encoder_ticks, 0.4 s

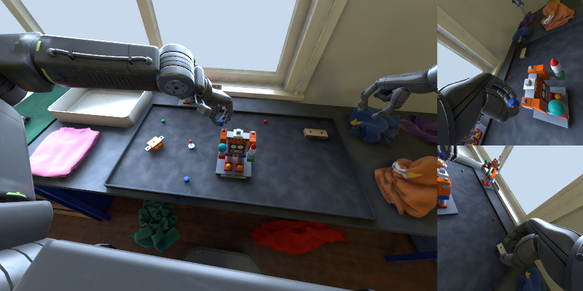R joints 123 76 -109 107 101 -64 1, 499 -325 282, 0 0 -100, 87 50 0, 19, tips 13 23 104, 20 55 106, 5 55 105, -8 34 55, -18 33 50. L joints 113 43 -107 120 81 -50 39, 473 53 221, 1 0 -100, -72 70 0, 12, tips 13 -28 104, 20 -53 105, 5 -51 104, -8 -35 48, -18 -35 43. Torso joints 611. Base. Camera 127 9 554, 61 9 -79, 14 -99 0
3452,2913,812,3260,3199,1317,2056,19,13,23,104,20,55,106,5,55,105,-8,34,55,-18,33,50,3332,2536,828,3410,2968,1484,2492,12,13,-28,104,20,-53,105,5,-51,104,-8,-35,48,-18,-35,43,611,0,0,2048

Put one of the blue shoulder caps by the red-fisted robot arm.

3452,2914,812,3260,3199,1317,2056,19,13,24,104,20,55,106,5,55,105,-8,34,55,-18,33,49,3334,2518,835,3427,2956,1476,2533,0,14,-40,100,19,-45,102,5,-45,102,-8,-35,48,-18,-35,43,611,0,0,2048
